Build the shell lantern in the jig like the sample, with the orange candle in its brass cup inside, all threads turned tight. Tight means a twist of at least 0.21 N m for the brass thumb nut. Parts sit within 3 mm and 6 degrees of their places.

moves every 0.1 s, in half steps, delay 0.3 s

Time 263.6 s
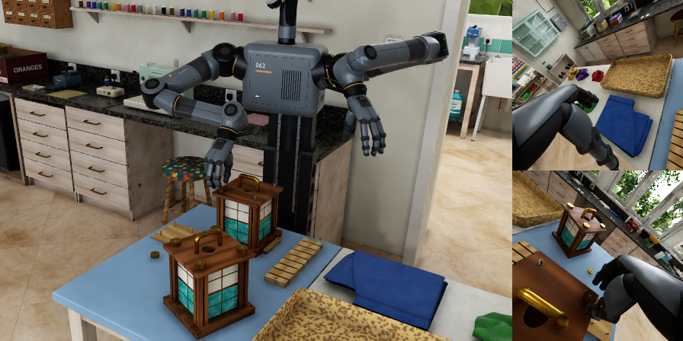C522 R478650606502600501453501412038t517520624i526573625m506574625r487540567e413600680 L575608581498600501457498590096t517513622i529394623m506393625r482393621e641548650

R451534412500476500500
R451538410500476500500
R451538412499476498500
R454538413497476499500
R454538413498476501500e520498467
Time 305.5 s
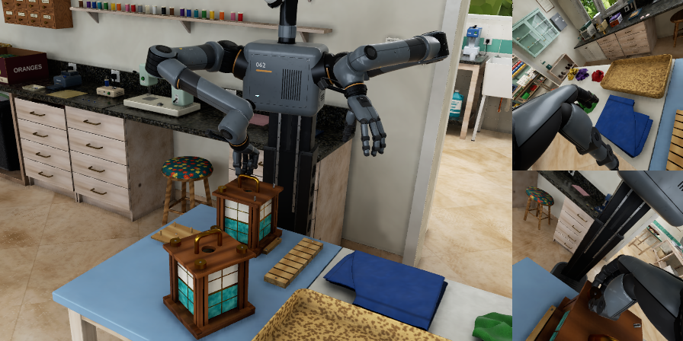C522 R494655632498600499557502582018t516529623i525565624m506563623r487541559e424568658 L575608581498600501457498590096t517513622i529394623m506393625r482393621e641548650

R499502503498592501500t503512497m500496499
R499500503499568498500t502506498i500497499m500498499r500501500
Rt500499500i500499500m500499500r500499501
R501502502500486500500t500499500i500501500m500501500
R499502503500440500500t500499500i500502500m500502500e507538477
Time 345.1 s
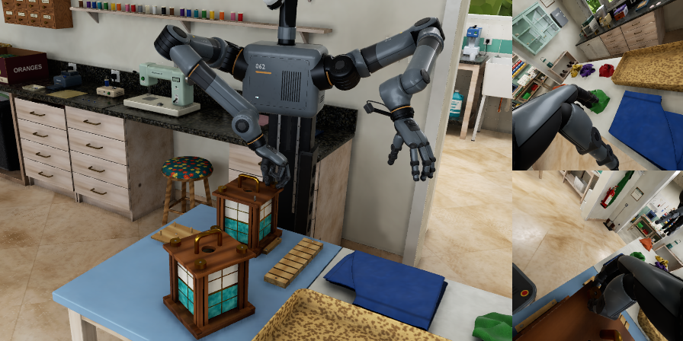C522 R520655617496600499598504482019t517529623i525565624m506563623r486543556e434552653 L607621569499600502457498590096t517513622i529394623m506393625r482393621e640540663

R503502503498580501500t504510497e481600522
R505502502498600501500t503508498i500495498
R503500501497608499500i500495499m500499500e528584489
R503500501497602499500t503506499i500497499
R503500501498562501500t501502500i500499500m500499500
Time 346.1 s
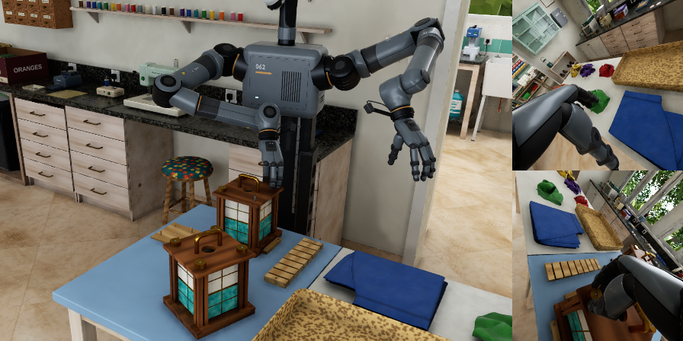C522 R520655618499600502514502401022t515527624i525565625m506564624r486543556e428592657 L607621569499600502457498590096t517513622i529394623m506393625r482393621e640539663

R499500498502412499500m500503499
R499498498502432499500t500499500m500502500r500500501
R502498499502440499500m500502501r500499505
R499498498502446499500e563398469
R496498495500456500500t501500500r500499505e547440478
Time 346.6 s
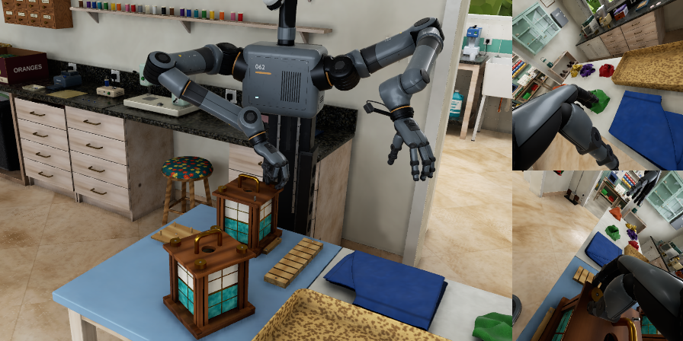C522 R520655618497600500584503447029t516524623i526570625m506568624r486543556e423571658 L607621569499600501457498590096t517513622i529394623m506393625r482393621e640540663

R498498496500460500500r500499505
R501500502500460500500r500499505
R500500504503460501500e491550495
R498500501501444502500
R501500502500416500500e516568482
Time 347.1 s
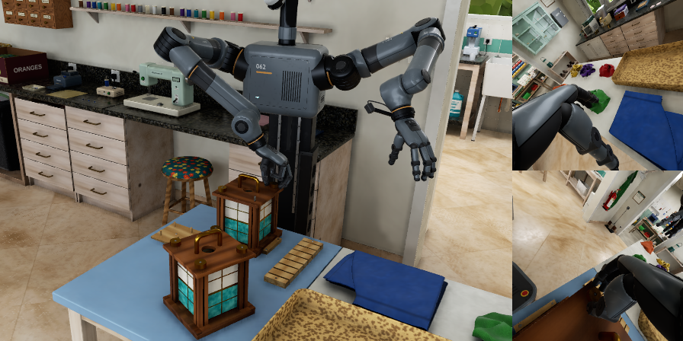C522 R520655617497600499600503492030t517524623i526570625m506570625r487541563e433555652 L608621569499600501457498590096t517513622i529394623m506393625r482393621e640539663

R501500502502400499500
R502500499503394501500e562546463
R500502500501392502500r500500501
R500500500501390502500e583514465
R500500500501390502500
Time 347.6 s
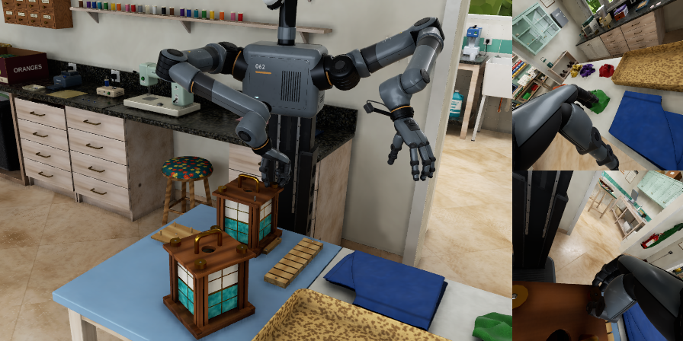C522 R520655618499600498584502555030t517523623i526570625m506570625r487541566e436571649 L607621569499600501457499590096t517513622i529394623m506393625r482393621e640539663

R500500500499392503500e580502479
R499500498499392503500 Le501492497
R497502499499392503500e565486488
R497502499498392501500i500499500
R499500498498392501500t500507499i500496499m500496499r500500499
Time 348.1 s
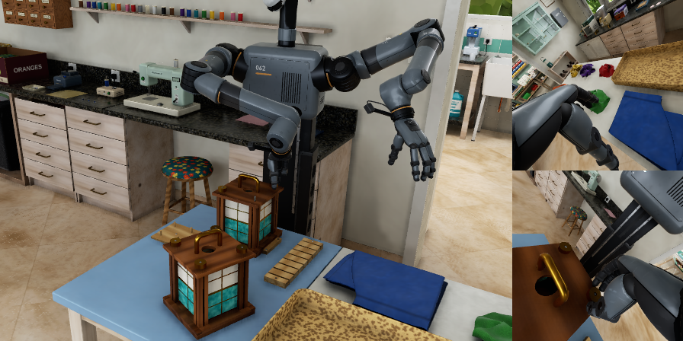C522 R521655618502600499496501600030t517523623i526570625m506570625r487541567e457576640 L607621569499600501457498590096t517513622i529394623m506393625r482393621e640539663

R500502500499416503500t500501500i500497500m500498500r500499500e521482497
R499500498496462502500t500504500i500495500m500495500
R499500498498516501500t500502501
R499500498498566501500i500499500
R498502501498596501500t501512497i499493498m500495498r500501498e473516503
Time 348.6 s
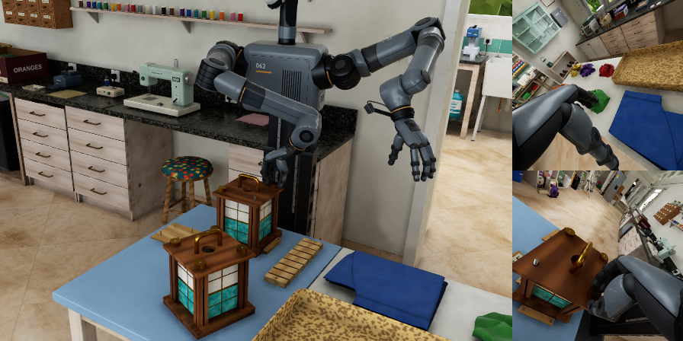C522 R521655618502600501416501554024t517527623i525568624m506567624r487540566e468573638 L607621569499600502457498590096t517513622i529394623m506393625r482393621e640539663

R497502499499608498500t503525491i499487496m500489495r500500497
R497500499499608498500t504526490i499487496e449508508
R498500501500608500500t504523492i499486496m500489496r500500497
R499500503500608500500t504519494i499487497m500491497r500500497e423498520
R499498503499608498500t504517495i499489497m500493498r500500497
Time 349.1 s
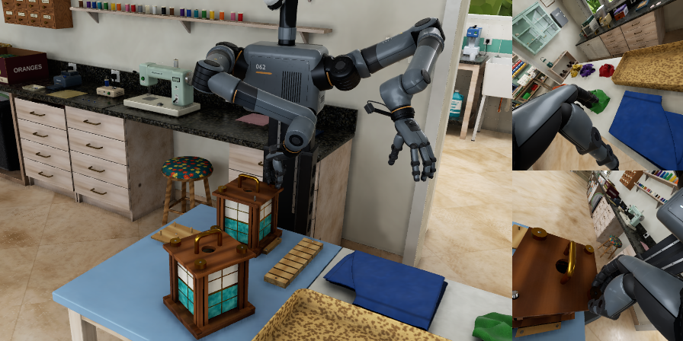C522 R521655618501600499462501592020t516529623i525566625m506564624r487540565e463576639 L608621569499600502457498590096t517513622i529394623m506393625r482393621e640539663

R499498503497608499500t503515496i499491498m500495499r500500497e412484533
R499500503498608501500t503512497i499493498m500497499r500500497
R499500503499608498500t502509498i500494499m500498500e428462539
R499500503497606499500t502507499i500495499m500499500r500501498
R499500503497590499500t502505499i500497499m500501500e470436525
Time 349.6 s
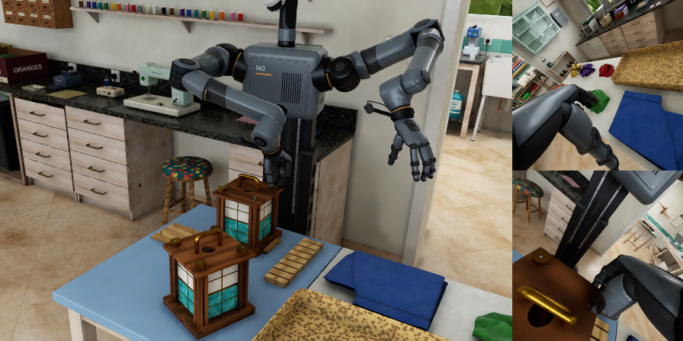C522 R521655617498600498559502580019t516528623i525565625m506562624r487540561e443575645 L607621569499600502457498590096t517513622i529394623m506393625r482393621e640540663

R501500502499560498500t502504499r500502500
R501500502499538498500t502504499i500498499r500501502e506454504
R503500501499530498500t502505499r500500503e518444501
R500500500497530499500t502509498i500496499m500498499r500500502
R500498500498530501500r500500499e528446498
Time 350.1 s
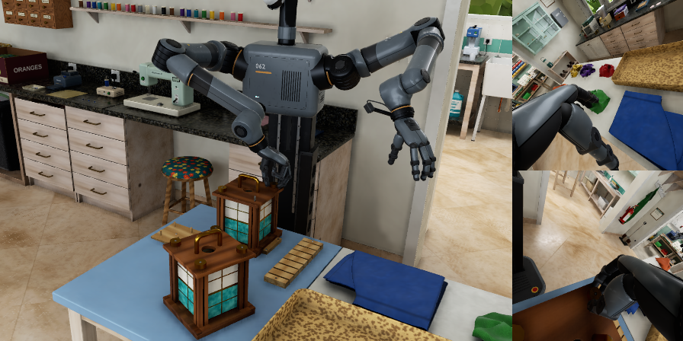C522 R520655618497600500600503507021t516527624i525565625m506564624r487541558e431561652 L607621569499600501457498590096t517513622i529394623m506393625r482393621e640539663

R502500504502532499500
R502500505502542499500t502510498m500497499r500501497
R502500504500552500500t502512497i500496499
R498500501497558499500t503513497m500496499r500501498
R501502502497570499500t503514496i500496499m500495498
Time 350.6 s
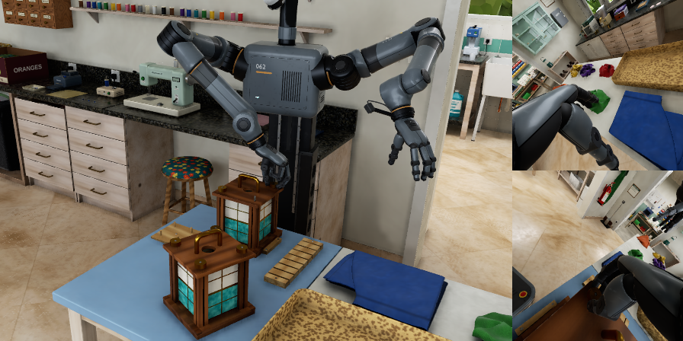C522 R520655618497600500597503478021t517527624i525565624m506563624r487542559e435550652 L608621569499600501457498590096t517513622i529394623m506393625r482393621e640539663

R502502499498592501500i499494499m500494498
R502500499498606501500
R500500500498610501500e536584483
R500500500497586499500
R500500500498542501500t502512497i500495498
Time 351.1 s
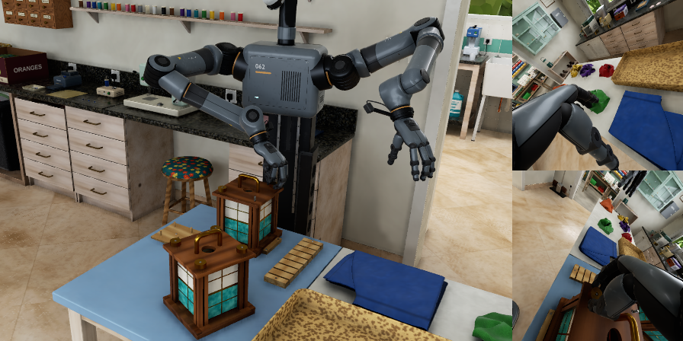C522 R520655618497600501565503424019t517528623i525564624m506564624r486543557e422579660 L607621569499600501457498590096t517513622i529394623m506393625r482393621e640539663

Rt502511497m500495498
Rt502510498i500496499
Rt503511497
Rt501506499i500498500m500497499
R500500500501498497500t499500500i500499500m500499500
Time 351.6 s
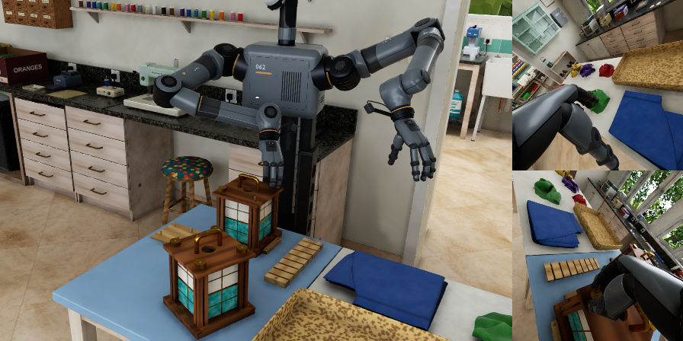C522 R520655618499600501511501401019t516528623i525564624m506564624r486543557e428592657 L607621569499600502457498590096t517513622i529394623m506393625r482393621e640540663

R500500500501474497500t500499500i500501500m500501500
R500500500500432500500t500499500i500502500m500502500e463454519
R501502502500404500500t500499500i500503500m500503500
R498500501503394501500t500498500i500503500m500503500
R497498499502404499500t500498500e498402490
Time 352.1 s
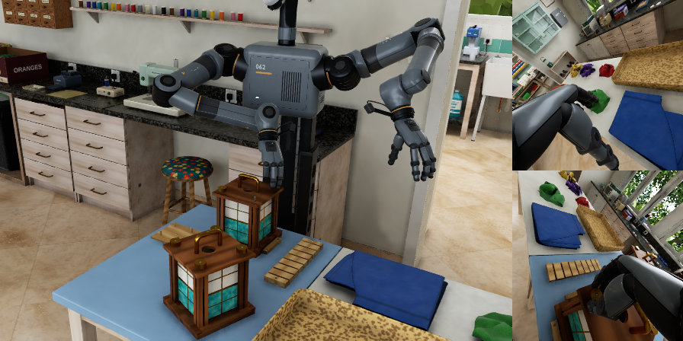C522 R520655617500600502519502402022t516526624i525565625m506565625r486543557e427591658 L607621569499600501457498590096t517513622i529394623m506393625r482393621e640540663

R499498498499424498500
R499498498500438500500i500501500m500502500r500499504
R500498500503444501500i500501500r500499505
R498498496500454500500i500501500r500499505e574400469
R499498494498464501500i500501500r500499505e541458484
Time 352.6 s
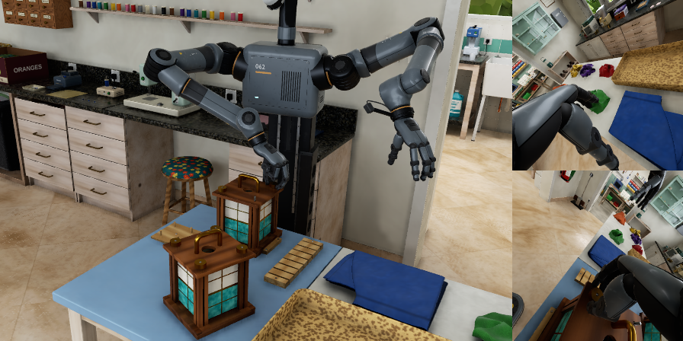C522 R520655618498600500587502452028t517524624i525568625m506568625r486543557e423569658 L607621569499600501457498590096t517513622i529394623m506393625r482393621e640539663

R499500498501466502500r500499505
R499502503501464502500r500499504
R497502503500462500500
R498502501500450500500
R500502500501424502500e512570483
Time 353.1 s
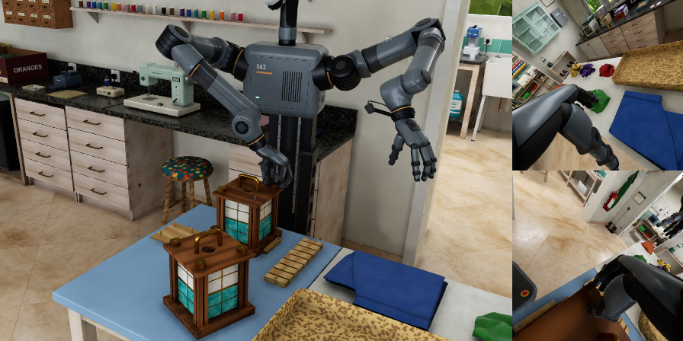C522 R521655617497600499600503492030t517524624i526570625m506570625r487541564e434553652 L608621569499600501457498590096t517513622i529394623m506393625r482393621e640539663

R503500501501404502500
R503500501501394502500e562542463
R502500499501392502500
R502500499499392503500e583518465
R499502503499392503500
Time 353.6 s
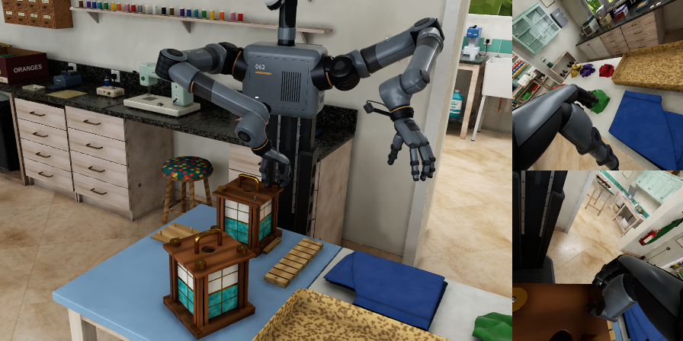C522 R520655618498600498586503551030t517524624i526570625m506570625r487540566e435571649 L607621569499600501457498590096t517513622i529394623m506393625r482393621e640540663

R498500501499392503500e580500477
R499500498499392503500 Le501502502
R499500498497390503500e562492487
R499502498497390503500t500502500i500499500m500499500
R499500498497392503500t501508499i500496499m500497499r500500499e541474494
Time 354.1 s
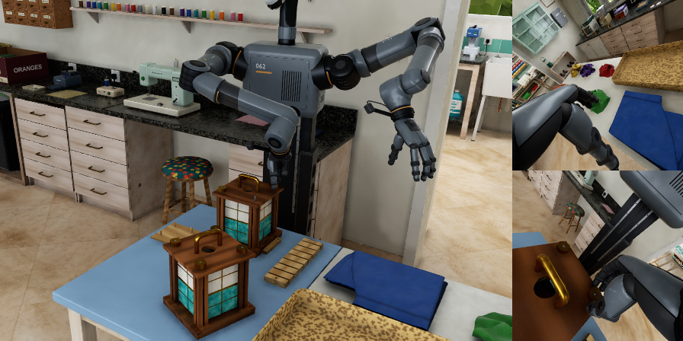C522 R521655618501600498500502600030t517524624i526570625m506570625r487540566e456576640 L607621569499600501457498590096t517513622i529394623m506393625r482393621e640539662

R497500499497410503500t500504500i500496500m500496500r500500501
R497500499496452502500t500504500i500499500m500495500
R500500500498504501500t500508498i500496499m500497499r500500499
R500500500500558500500t502521493i499490497m500492496r500500497
R499500498499594498500t502519494m500494497e475518503
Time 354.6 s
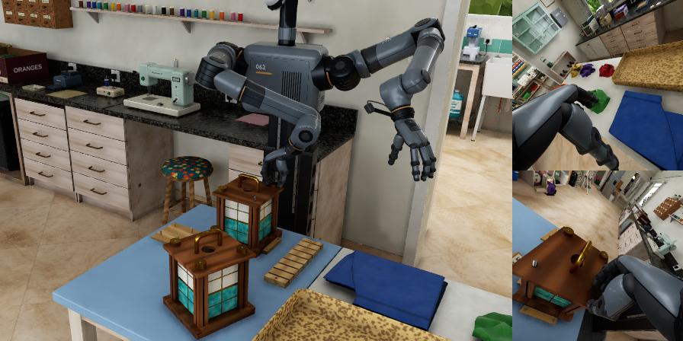C522 R521655618502600499417503556023t517528623i525568625m506568624r487540566e468572638 L607621569499600501457498590096t517513622i529394623m506393625r482393621e640540663

R500500500499606498500t503519493i499490497m500494497r500500497
R501500502499608498500t503520493i499488497m500494498r500500497e451512509
R499498503501608497500t503521493m500493498r500500497
R501500502501608497500t503522492i499487496r500500497e427498518
R501498502499608498500m500493497r500500497
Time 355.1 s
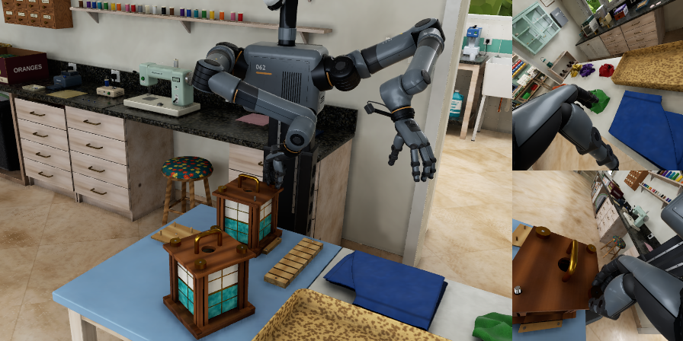C522 R521656618501600497458503591019t516531623i525567624m506564623r487540564e463575639 L607621569499600502457498590096t517513622i529394623m506393625r482393621e640540663

R501498502499606498500t504521493i499489497m500495498e417490531
R503498501499606498500t504519493i499490497r500501497e421476534
R503498501499606498500t504518494m500496499
R503498501499604498500t503517494i499491497m500497499e443454535
R503498501498594496500t503516495i499491498r500501499
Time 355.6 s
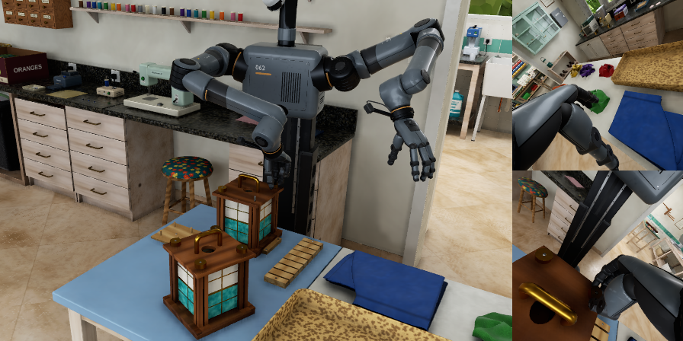C522 R520656617498600497557503582018t516530623i525567624m506563623r487540559e443575644 L607621569499600502457498590096t517513622i529394623m506393625r482393621e640540663

R504498500498566496500i499492498e486438517
R504496500499542498500t503517495i499491498r500501499
R506496499499532498500m500497499
R505498498499530498500e532434494
R504496498500530500500e535436495
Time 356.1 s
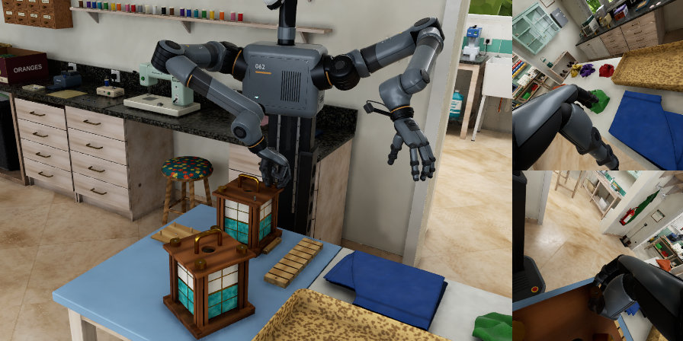C522 R520656618498600499600503509019t517530623i525567624m506563623r487542557e431562652 L607621569499600502457498590096t517513622i529394623m506393625r482393621e640540663

R504498500500530500500t503516495i499493498m500499499e495494504
R506498504500540500500t503515495
R505498502500552500500t504514496i500495499
R503500501497558499500t505516495m500499500
R503500503496570502500t505518494i499494498m500498499e465606529
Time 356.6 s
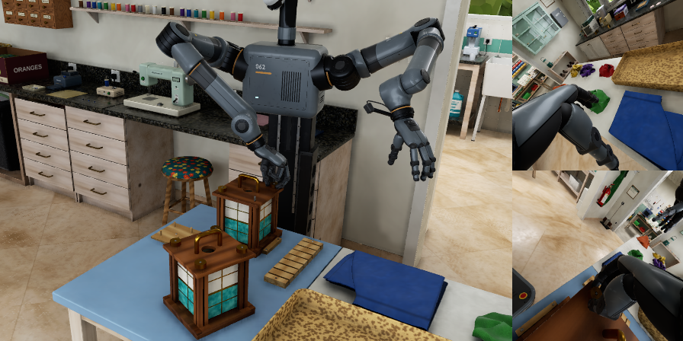C522 R520656618498600501598502478019t516529623i525566624m506563623r486543556e435551653 L607621569499600502457498590096t517513622i529394623m506393625r482393621e640540663

R507500501498590501500i499492497m500497499
R506500499498604501500t505520494i499488497m500493498
R504500500498608501500t505522493i499488497m500492498
R504500498496584500500t503511497i499494499m500496499
R504500498496538502500t500499500i500500499m500500499
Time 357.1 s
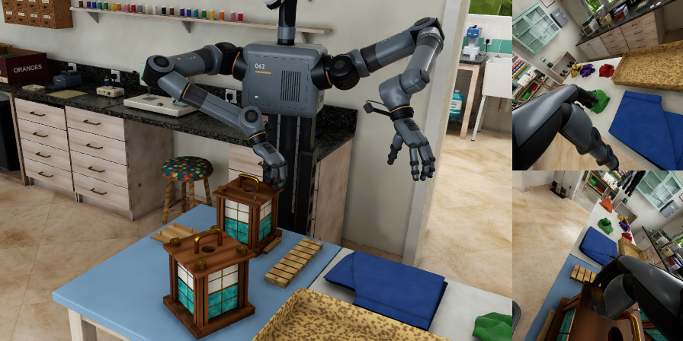C522 R520656618499600502565503424019t516530623i525566624m506565623r486543556e421580661 L607621569499600501457498590096t517513622i529394623m506393625r482393621e640539663

R504500498499484503500t500499500i500501500m500501500
R504500498501434502500t500498500i500502500m500502500e470456511
R502500499501404502500t500499500i500502500m500503500
R500500500500394500500e477414504
R499498498498402501500
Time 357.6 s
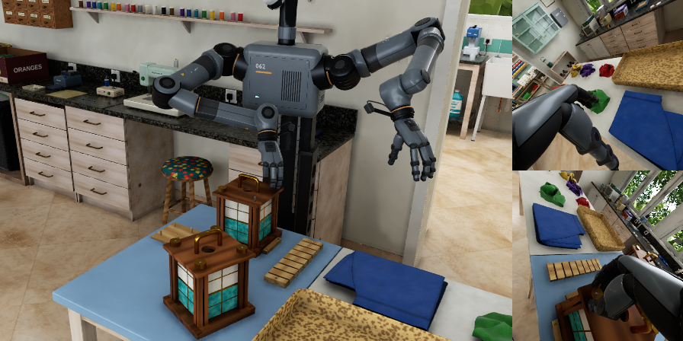C522 R520655618500600502519502402022t516528623i525567624m506565623r486543556e426593660 L607621569499600502457498590096t517513622i529394623m506393625r482393621e640539663

R499496494498424501500t500500499
R501498493500438500500t500500499i500499500m500499500
R500498496500442500500
R497498493498450501500e567404468
R499498492498460501500e541464479
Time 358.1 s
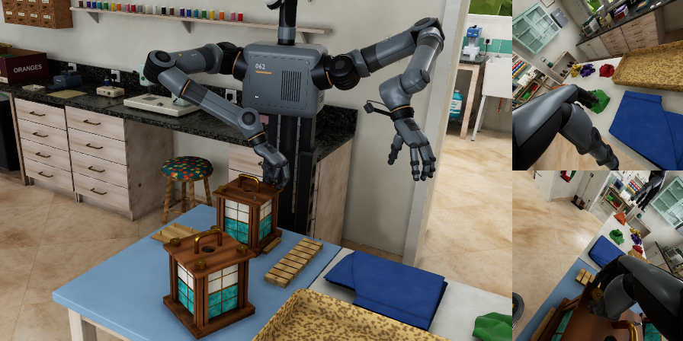C522 R521655618498600500587502451026t516526623i526569624m506568623r486543556e423571659 L607621569499600501457498590096t517513622i529394623m506393625r482393621e640539663

R501500497499460503500t500502500e505522491
R500502500501458502500t500503500
R500502500501454502500
R501502502501434502500t500503499
R503500501502410504500e534560474
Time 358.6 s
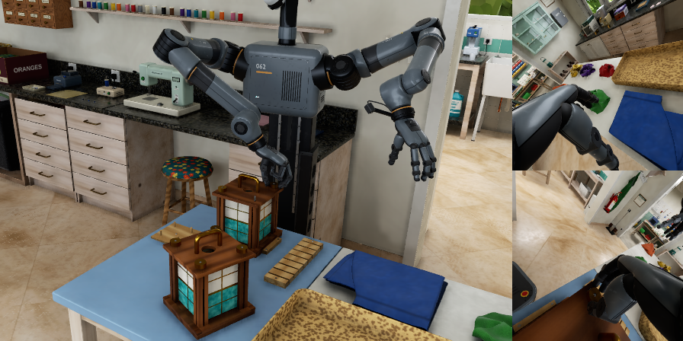C522 R521655617498600499600502495027t516525623i525568624m506567623r486543556e432556653 L608621569499600501457498590096t517513622i529394623m506393625r482393621e640539663

R503500501502396504500t499502500
R504500500501392502500t499502500e572536461
R503502501501392502500
R501500502502390504500e583514469
R499500503500390504500
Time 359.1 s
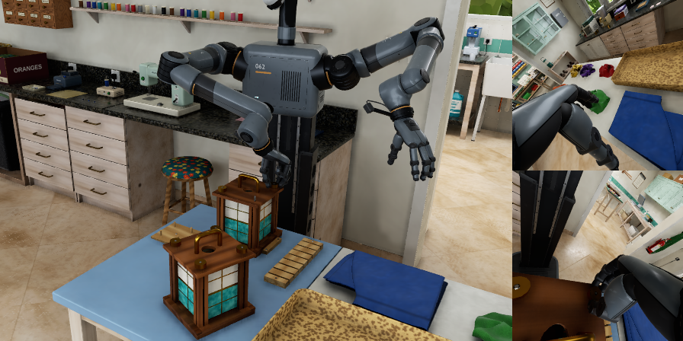C522 R520655618498600497579503561025t516527622i525568624m506567623r486543556e437573648 L607621569499600501457499590096t517513622i529394623m506393625r482393621e640539663

R501500502499392503500e574496479
R501500502499392503500 Le499506503
R498498501498390505500t501498501m500500501r500498510
R497500499497390503500t502503500i500498500
R498502501499398503500t502511498i500494499m500496499r500499506e533484496
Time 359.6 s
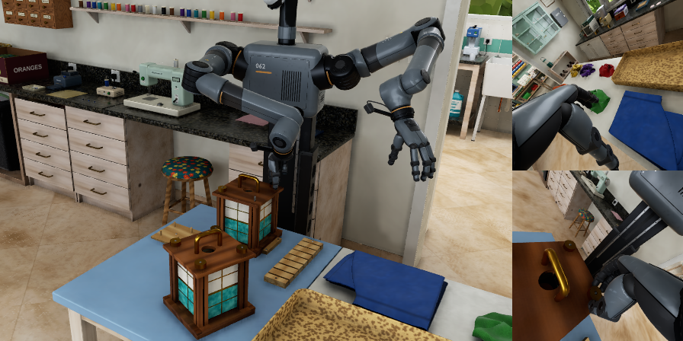C522 R521656618502600497488503599024t515528622i525568624m506567623r486543556e458576640 L607621569499600502457498590096t517513622i529394623m506393625r482393621e640540663

R500500500499434503500t503524492i499488497m500489496r500500499
Rt504534485i498481494m500484493
Rt504532486m500487495r500500497
Ri498481494r500500497
Rt504525490i499484495m500490496
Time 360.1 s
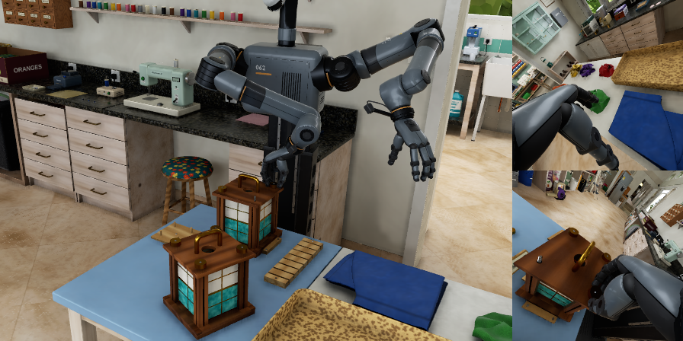C522 R521656618503600499415503552019t517531623i525568624m506564623r487541564e468572638 L607621569499600502457498590096t517513622i529394623m506393625r482393621e640540663

Rt504518494i499488497m500494498r500500497
R497500499500506500500t503512497i499492498m500497499
R497498499501540502500t503511497i499493498r500501497
R497498499503582501500t503510497i499492498m500497499e487518501
R497498499502602499500t503512497
